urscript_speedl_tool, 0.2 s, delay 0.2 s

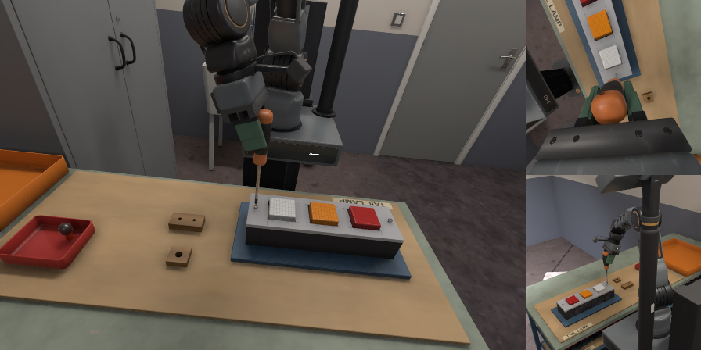R 8 215 412, 36 93 -9, -22 -1 -98, 33. Base. Camera 461, 5 58 81, 100 -8 0

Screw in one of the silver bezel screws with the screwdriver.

speedl(in_tool([-0.004, 0.003, -0.001, -0.01, 0.00, -0.08]), a=5)
rq_move(255)
set_base([0.000, 0.000, 0.00])
